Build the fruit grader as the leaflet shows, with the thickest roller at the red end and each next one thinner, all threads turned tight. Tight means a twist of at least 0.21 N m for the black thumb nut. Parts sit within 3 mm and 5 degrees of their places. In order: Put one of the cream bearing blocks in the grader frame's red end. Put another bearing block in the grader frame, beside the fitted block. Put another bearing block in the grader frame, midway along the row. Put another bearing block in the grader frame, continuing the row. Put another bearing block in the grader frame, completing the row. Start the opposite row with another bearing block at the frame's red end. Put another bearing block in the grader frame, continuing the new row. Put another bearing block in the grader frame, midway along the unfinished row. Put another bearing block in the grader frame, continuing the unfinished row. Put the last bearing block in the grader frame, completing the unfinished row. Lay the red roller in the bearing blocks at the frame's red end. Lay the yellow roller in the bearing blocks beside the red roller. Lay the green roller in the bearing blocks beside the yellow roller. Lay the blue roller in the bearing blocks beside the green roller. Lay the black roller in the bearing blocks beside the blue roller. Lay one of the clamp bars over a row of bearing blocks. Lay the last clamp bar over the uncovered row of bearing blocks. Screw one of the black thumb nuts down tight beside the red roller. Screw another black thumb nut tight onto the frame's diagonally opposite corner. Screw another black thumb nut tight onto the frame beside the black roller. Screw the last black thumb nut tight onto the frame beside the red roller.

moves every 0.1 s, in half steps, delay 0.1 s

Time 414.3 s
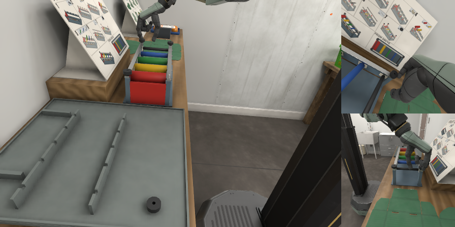C534 R476568518500600500401500512024t520528648i519589651m508553590r487549579e554504448

R515502459i501494499
R498502451
R478502459
R465502474i500501500
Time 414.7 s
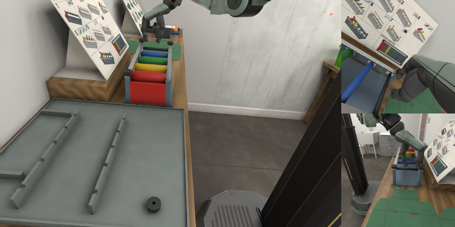C534 R480568511500600500401500512021t520527648i520582650m508553590r487549579e559514440

R460500493i499502500
R461500510i499502500
R470498526
R484498538i500502500
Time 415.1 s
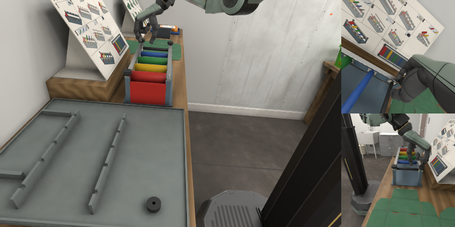C534 R472568508500600499401501511021t520528648i520583649m508553590r487549579e554511441

R503500542i499502501
R521500539
R534500524
R543498508
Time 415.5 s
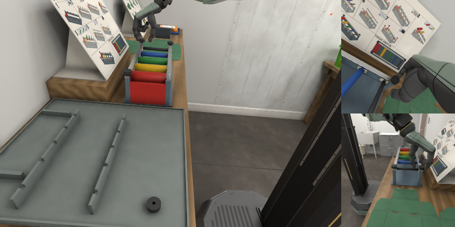C534 R471568516500600499401500511024t520528648i519588651m508553590r487549579e551502448

R540500487i500497499
R533502470i501495499
R517502458i501493499
R498502451
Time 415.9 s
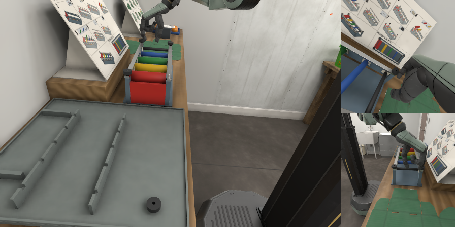C534 R480568516500600500401500512023t520528648i519586650m508553590r487549579e557510444

R478502459
R465502474i500501500
R458500494i500502500
R461500510
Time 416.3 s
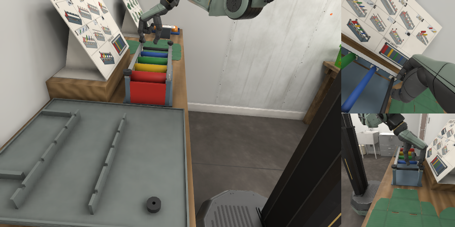C534 R476568507500600500401500512021t520527648i520583650m508553590r487549579e557515439

R472498525i499502500
R484498538
R503498542
R520500537
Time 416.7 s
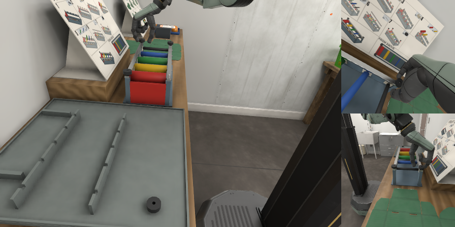C534 R470568512501600499401501511022t520528648i520585650m508553590r487549579e551505445

R534500524
R542498510i500497500
R541500489
R533500470i500495500
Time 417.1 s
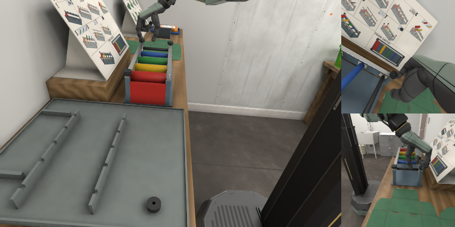C534 R476568518500600500401500512024t520528648i519588650m508553590r487549579e554504448

R517502458
R498504451i500496499
R480504459
R465502474i500501500
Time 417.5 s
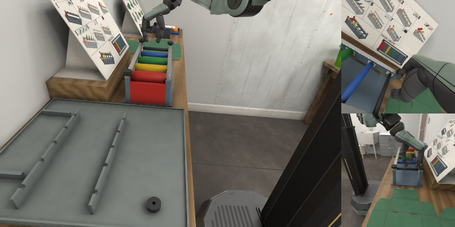C534 R480568511500600500401500512021t520528648i520582650m508553590r487549579e558514440

R460500493i500503500
R461500510
R472498525
R480498535
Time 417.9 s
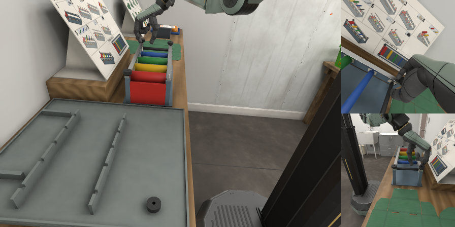C534 R472569508500600499401501511021t520528648i521583649m508553590r487549579e554511441

R485502526
R486504513i499501500
Ri499500500
hold
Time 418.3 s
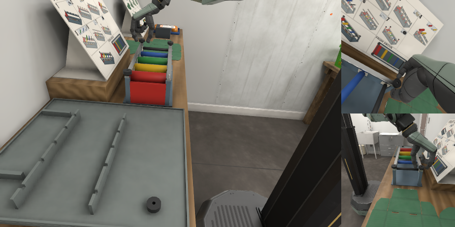C534 R468569513500600499401501511022t520528648i520585650m508553590r487549579e549502447

hold
hold
hold
hold
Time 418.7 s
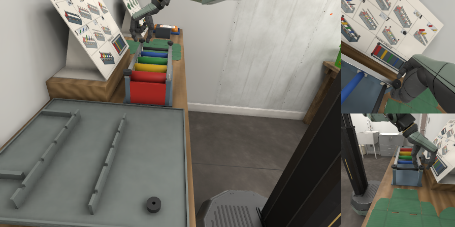C534 R468569513500600500401500511022t520528648i520585650m508553590r487549579e549502446

R501500502
hold
hold
R498500501
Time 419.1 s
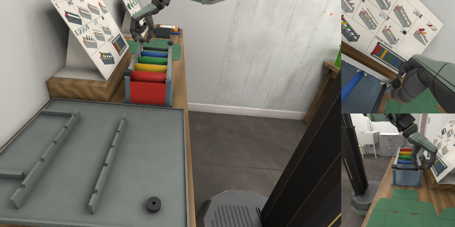C534 R468569514500600500401500511022t520528648i520585650m508553590r487549579e549502447

hold
hold
Rt500503500i500498500
Rt500504500i500497500
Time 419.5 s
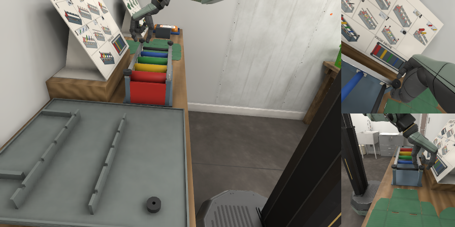C534 R468569514500600500401500511022t520528648i520585650m508553590r487549579e549501447

Rt500504500i501496500
Rt500504500
Ri500496500
Rt500499500
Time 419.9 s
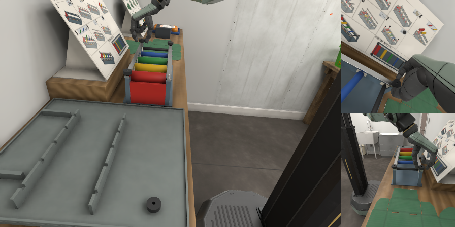C534 R468569514500600500401500511016t520532649i521581650m508553590r487549579e549501447

Ri500497500
Ri500496500
hold
Ri500496500
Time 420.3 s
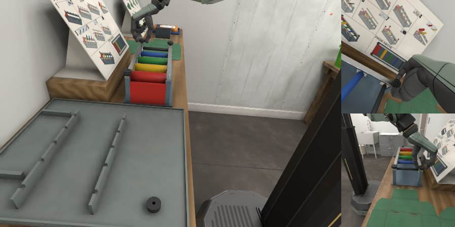C534 R468569514500600500401500511015t520531648i521577650m508553590r487549579e549501447

Rt500501500i500499500
Rt500506499i501496499m500500499r500500499
Rt500511498i501491497m500500496r500500496
Rt501512497i502489496
Rm500500496r500500496
Rt501512497i502488497m500500496r500500497
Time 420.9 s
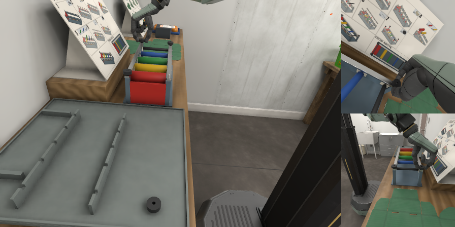C534 R468569514500600500401500511011t520533648i521575649m508553586r487549576e549501447

Rm500500496r500500497
Rt501511498m500500496r500501497
hold
Rm500500496r500501497
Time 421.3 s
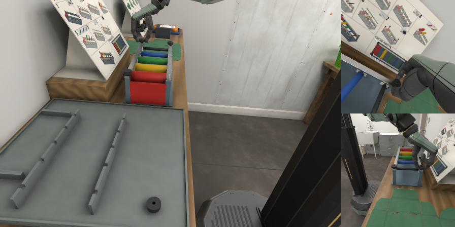C534 R468569514500600500401500512011t520533648i521575650m508553581r487549572e549501447

hold
Rm500500497r500501497
Rm500501497
hold
